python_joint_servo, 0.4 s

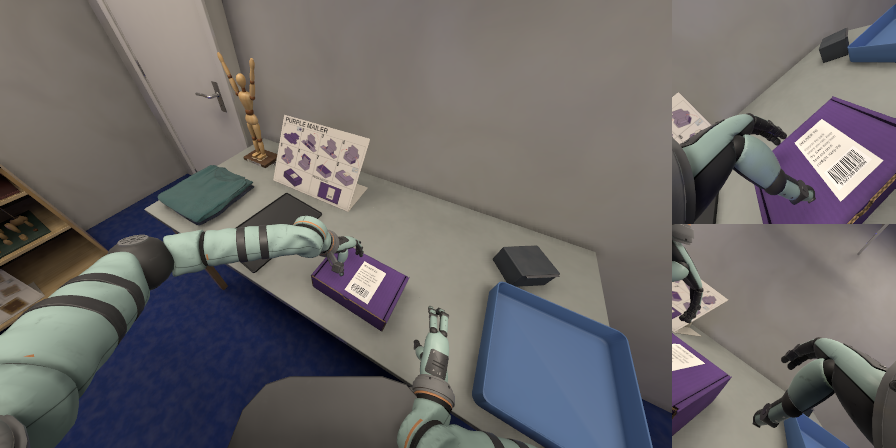R joints -1 41 -75 135 59 128 -128, 263 -195 167, 69 -18 -70, 60 -40 69, 70, tips 12 -2 105, 18 81 106, 3 81 106. L joints 62 32 -75 95 62 -52 60, 447 -42 139, -13 -18 -98, -76 65 -2, 70, tips 13 2 104, 18 -80 106, 4 -81 106. Torso joints 326. Base. Head 0 45. Camera 98 0 685, 67 0 -74, 0 -100 0
right.servo_j([-0.009, 0.714, -1.303, 2.353, 1.024, 2.226, -2.238])
right.gripper.move(0.070)
right.move_thumb(0.012, -0.002, 0.105)
right.move_index(0.018, 0.081, 0.106)
right.move_middle(0.003, 0.081, 0.106)
left.servo_j([1.081, 0.565, -1.301, 1.666, 1.084, -0.912, 1.055])
left.gripper.move(0.070)
left.move_thumb(0.013, 0.002, 0.104)
left.move_index(0.018, -0.080, 0.106)
left.move_middle(0.004, -0.081, 0.106)
torso.move(0.326)
base.move(0.000, 0.000, 0.000)
head.move(0.001, 0.785)

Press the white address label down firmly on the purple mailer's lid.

right.servo_j([-0.010, 0.713, -1.302, 2.352, 1.023, 2.226, -2.239])
left.servo_j([1.146, 0.755, -1.291, 1.558, 1.625, -0.775, 0.453])
left.move_index(0.018, -0.081, 0.106)
left.move_middle(0.003, -0.081, 0.105)
head.move(-0.001, 0.787)
